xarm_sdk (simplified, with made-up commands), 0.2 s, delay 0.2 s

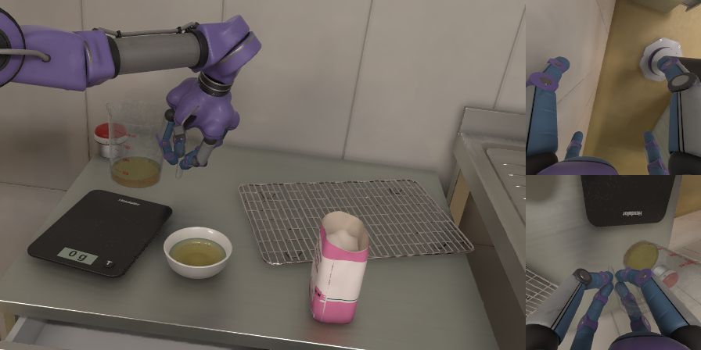R 762 -359 77, 4 37 -93, 47 82 34, 11, tips 0 -14 178, 17 1 180, 1 17 179, -13 0 178. L 444 406 267, 0 0 -100, 0 -100 0, 195, tips 0 110 179, 110 0 179, 0 -110 179, -110 0 179. Camera -7 -1020 616, 74 46 -49, 57 -82 10
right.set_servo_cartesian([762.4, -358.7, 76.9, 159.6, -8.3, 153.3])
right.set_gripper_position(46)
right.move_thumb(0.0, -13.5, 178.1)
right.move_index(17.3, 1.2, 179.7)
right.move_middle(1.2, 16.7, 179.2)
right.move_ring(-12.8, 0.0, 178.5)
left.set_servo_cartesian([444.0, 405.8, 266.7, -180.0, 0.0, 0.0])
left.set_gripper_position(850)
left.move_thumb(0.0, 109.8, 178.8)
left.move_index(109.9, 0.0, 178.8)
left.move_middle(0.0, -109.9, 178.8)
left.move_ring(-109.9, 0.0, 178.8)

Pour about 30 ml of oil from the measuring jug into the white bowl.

right.set_servo_cartesian([762.0, -358.8, 76.7, 159.5, -8.4, 153.3])
right.set_gripper_position(214)
right.move_thumb(0.0, -35.9, 178.6)
right.move_index(38.3, 0.0, 177.9)
right.move_middle(0.0, 38.9, 178.2)
right.move_ring(-35.3, 0.3, 178.8)
